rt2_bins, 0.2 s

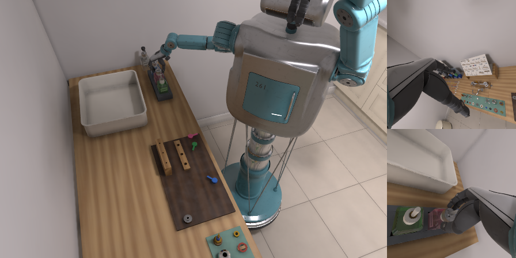R -93 -691 121, -1 5 -100, 17 -98 -5, 41, tips 15 19 124, 24 75 125, 6 75 125. L 415 60 867, 19 0 -98, -98 0 -19, 96, tips 15 12 123, 21 -106 124, 4 -106 125. Base. Camera 1007 134 1133, -59 -31 -75, -47 88 0

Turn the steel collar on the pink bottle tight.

0 128 128 128 124 127 188 147 128 128 128 128 128 128 128 128 128 128 128 128 128 128 128 0 128 128 128 128 128 128 128 128 128 128 128 128
